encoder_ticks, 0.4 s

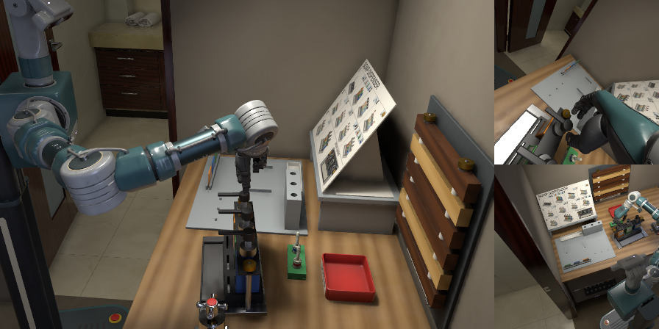R joints 100 63 -86 76 125 -89 -68, 540 -312 212, 3 -1 -100, 10 99 -1, 34, tips 15 22 124, 24 72 125, 6 71 125, -10 40 66, -22 40 59. Torso joints 657. Base. Camera 357 -1204 750, 18 86 -47, 98 -19 2
3180,2770,1073,2914,3465,1041,1272,34,15,22,124,24,72,125,6,71,125,-10,40,66,-22,40,59,657,0,0,2048

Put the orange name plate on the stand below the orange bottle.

3186,2767,1077,2911,3465,1033,1278,37,15,17,125,23,77,127,6,66,122,-10,40,66,-21,39,60,657,0,0,2048
